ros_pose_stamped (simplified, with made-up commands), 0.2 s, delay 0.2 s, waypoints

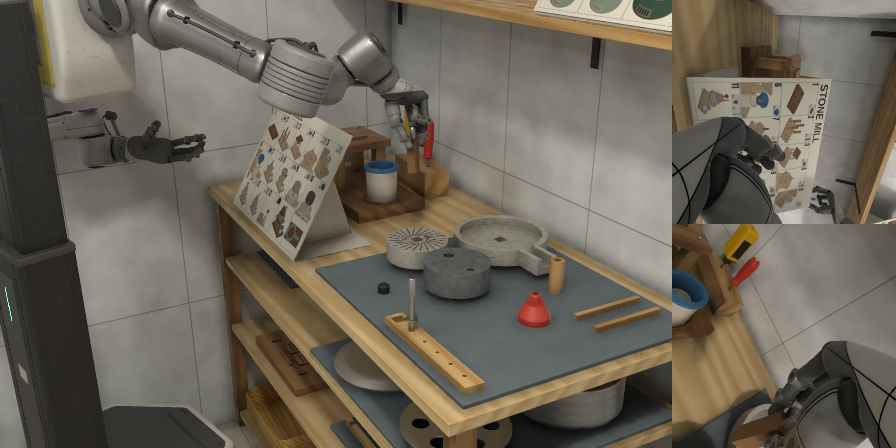R 564 -453 1055, 8 -27 -96, 98 18 3, 14, tips 16 34 134, 26 64 136, 7 65 135, -11 47 60. L 295 61 1035, 20 -85 49, -84 11 53, 104, tips 9 10 133, 25 -112 135, 6 -113 135, -11 -113 131. Base. Camera -582 -1577 1520, 59 72 -37, 76 -65 -3
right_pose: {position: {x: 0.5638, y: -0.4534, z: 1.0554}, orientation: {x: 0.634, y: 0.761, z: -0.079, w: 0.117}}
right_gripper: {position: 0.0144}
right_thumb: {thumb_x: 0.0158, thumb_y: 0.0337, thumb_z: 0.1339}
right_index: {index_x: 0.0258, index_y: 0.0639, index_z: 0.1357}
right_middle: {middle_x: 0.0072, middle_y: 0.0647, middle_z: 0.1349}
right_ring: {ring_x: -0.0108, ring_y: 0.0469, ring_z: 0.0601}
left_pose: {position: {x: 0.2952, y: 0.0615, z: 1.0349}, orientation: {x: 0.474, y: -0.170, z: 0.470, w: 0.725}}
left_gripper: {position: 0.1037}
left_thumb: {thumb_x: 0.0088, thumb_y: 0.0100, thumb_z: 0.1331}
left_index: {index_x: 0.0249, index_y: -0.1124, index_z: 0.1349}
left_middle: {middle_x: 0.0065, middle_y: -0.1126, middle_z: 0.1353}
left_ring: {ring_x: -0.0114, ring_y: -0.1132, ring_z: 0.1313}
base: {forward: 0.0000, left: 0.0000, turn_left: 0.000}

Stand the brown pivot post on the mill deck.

right_pose: {position: {x: 0.5906, y: -0.4055, z: 1.0675}, orientation: {x: 0.587, y: 0.798, z: -0.067, w: 0.121}}
right_gripper: {position: 0.0002}
right_thumb: {thumb_x: 0.0168, thumb_y: 0.0546, thumb_z: 0.1269}
right_index: {index_x: 0.0236, index_y: 0.0527, index_z: 0.1317}
right_middle: {middle_x: 0.0065, middle_y: 0.0563, middle_z: 0.1313}
right_ring: {ring_x: -0.0108, ring_y: 0.0469, ring_z: 0.0602}
left_pose: {position: {x: 0.2940, y: 0.0615, z: 1.0352}, orientation: {x: 0.472, y: -0.170, z: 0.471, w: 0.726}}
left_thumb: {thumb_x: 0.0088, thumb_y: 0.0099, thumb_z: 0.1331}
left_index: {index_x: 0.0249, index_y: -0.1125, index_z: 0.1348}
base: {forward: 0.0000, left: 0.0000, turn_left: -0.001}
